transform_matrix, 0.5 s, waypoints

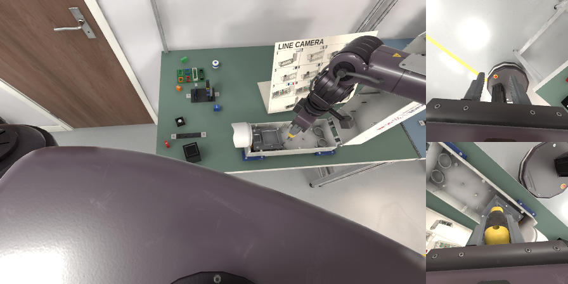R 487 -143 1046, 0 0 -100, -93 38 0, 31. L 108 539 1054, -1 0 -100, 87 -50 0, 44. Base. Head 20 66. Camera 109 23 1599, 38 14 -91, 34 -94 0
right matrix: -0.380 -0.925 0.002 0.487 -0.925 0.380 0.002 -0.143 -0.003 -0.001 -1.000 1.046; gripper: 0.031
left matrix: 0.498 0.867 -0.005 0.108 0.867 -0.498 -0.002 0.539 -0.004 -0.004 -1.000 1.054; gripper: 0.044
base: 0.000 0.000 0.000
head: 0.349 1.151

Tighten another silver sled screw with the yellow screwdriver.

right matrix: -0.996 -0.085 0.001 0.488 -0.085 0.996 -0.003 -0.146 -0.001 -0.003 -1.000 1.043; gripper: 0.000
left matrix: 0.498 0.867 -0.006 0.108 0.867 -0.498 -0.002 0.539 -0.004 -0.004 -1.000 1.054
